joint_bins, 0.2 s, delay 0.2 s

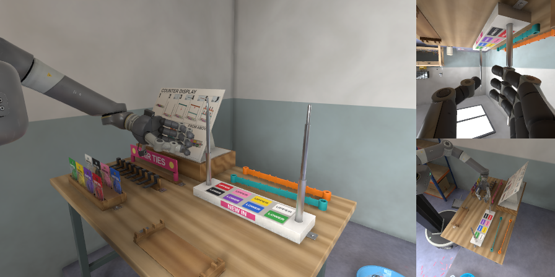R joints -52 92 -57 78 -21 79 10, 604 -82 175, -14 -94 -30, 98 -17 6, 20, tips 0 -23 176, 30 21 178, 0 21 178, -30 21 178. Torso joints 870. Base. Camera -41 -343 375, 93 26 -25, 26 -96 -1

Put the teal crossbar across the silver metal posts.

136 107 134 154 147 90 131 34 128 128 128 128 128 128 128 128 128 128 128 128 128 128 128 128
